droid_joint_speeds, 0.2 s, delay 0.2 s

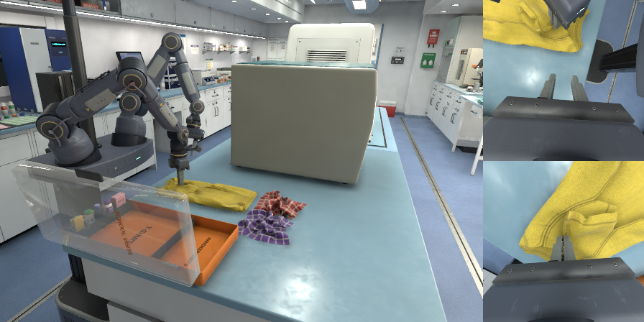R joints -29 68 12 97 -48 39 25, 377 87 29, 0 0 -100, 80 -60 0, 2. L joints 19 25 -7 126 14 32 -117, 329 236 114, 0 -42 -91, -99 -15 7, 31. Torso joints 596. Base. Camera 1077 -946 579, -35 87 -34, 93 38 2

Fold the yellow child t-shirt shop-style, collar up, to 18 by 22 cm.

[-0.02, 0.02, 0.10, 0.03, -0.09, 0.04, -0.31, 0.97, 0.00, 0.00, 0.00, 0.00, 0.00, 0.00, 0.00, 0.72, 0.000, 0.000, 0.000, 0.00]
